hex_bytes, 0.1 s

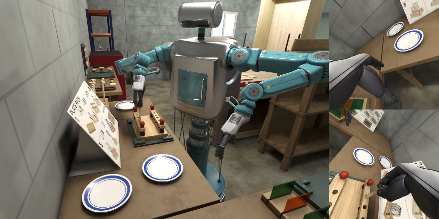R -117 337 856, -2 100 -3, -14 -3 -99, 3, tips 15 37 124, 24 52 125, 5 58 125. L 239 411 601, 0 100 0, 69 0 72, 96, tips 15 12 123, 21 -106 124, 4 -106 125. Base. Camera 516, 0 39 92, 100 -1 0

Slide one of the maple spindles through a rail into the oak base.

800800800800800800ED98007E380480280F801800800800800800800800800800000800800800800800800800800800800800800
